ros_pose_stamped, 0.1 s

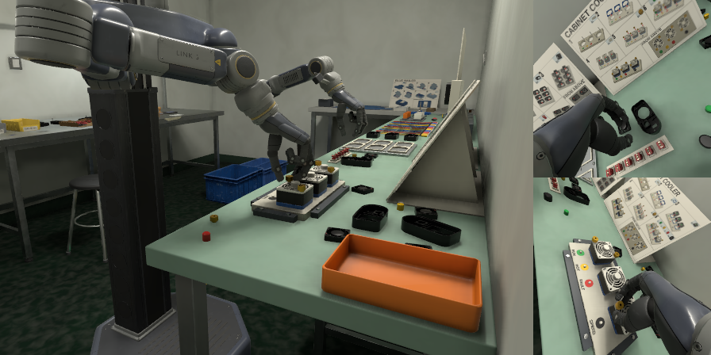R 458 -95 68, -1 -2 -100, 76 66 -2, 17, tips 15 31 124, 24 63 125, 7 63 125, -10 40 66, -22 39 59. L 449 405 98, 0 0 -100, -100 0 0, 22, tips 16 -28 125, 24 -65 125, 6 -65 125, -10 -40 66, -22 -40 59. Base. Camera 774 -791 267, -45 85 -26, 88 47 0
right_pose: {position: {x: 0.4584, y: -0.0946, z: 0.0682}, orientation: {x: -0.415, y: -0.910, z: 0.011, w: 0.001}}
right_gripper: {position: 0.0170}
right_thumb: {thumb_x: 0.0152, thumb_y: 0.0308, thumb_z: 0.1243}
right_index: {index_x: 0.0237, index_y: 0.0627, index_z: 0.1252}
right_middle: {middle_x: 0.0065, middle_y: 0.0629, middle_z: 0.1249}
right_ring: {ring_x: -0.0097, ring_y: 0.0402, ring_z: 0.0659}
right_little: {little_x: -0.0216, little_y: 0.0393, little_z: 0.0593}
left_pose: {position: {x: 0.4494, y: 0.4046, z: 0.0982}, orientation: {x: 0.708, y: -0.707, z: 0.002, w: 0.001}}
left_gripper: {position: 0.0223}
left_thumb: {thumb_x: 0.0156, thumb_y: -0.0281, thumb_z: 0.1247}
left_index: {index_x: 0.0237, index_y: -0.0654, index_z: 0.1253}
left_middle: {middle_x: 0.0063, middle_y: -0.0654, middle_z: 0.1248}
left_ring: {ring_x: -0.0098, ring_y: -0.0402, ring_z: 0.0661}
left_little: {little_x: -0.0216, little_y: -0.0396, little_z: 0.0594}
base: {forward: 0.0000, left: 0.0000, turn_left: 0.000}

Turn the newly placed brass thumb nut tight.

right_pose: {position: {x: 0.4599, y: -0.0952, z: 0.0697}, orientation: {x: -0.276, y: -0.961, z: 0.006, w: 0.003}}
right_gripper: {position: 0.0173}
right_thumb: {thumb_x: 0.0154, thumb_y: 0.0311, thumb_z: 0.1243}
right_index: {index_x: 0.0237, index_y: 0.0628, index_z: 0.1252}
right_middle: {middle_x: 0.0066, middle_y: 0.0631, middle_z: 0.1250}
right_ring: {ring_x: -0.0097, ring_y: 0.0403, ring_z: 0.0660}
right_little: {little_x: -0.0214, little_y: 0.0393, little_z: 0.0593}
left_pose: {position: {x: 0.4496, y: 0.4046, z: 0.0984}, orientation: {x: 0.708, y: -0.707, z: 0.002, w: 0.001}}
left_gripper: {position: 0.0219}
left_thumb: {thumb_x: 0.0155, thumb_y: -0.0282, thumb_z: 0.1247}
left_index: {index_x: 0.0237, index_y: -0.0653, index_z: 0.1253}
left_middle: {middle_x: 0.0063, middle_y: -0.0656, middle_z: 0.1249}
left_ring: {ring_x: -0.0098, ring_y: -0.0401, ring_z: 0.0656}
left_little: {little_x: -0.0210, little_y: -0.0396, little_z: 0.0589}
base: {forward: -0.0001, left: 0.0001, turn_left: 0.000}
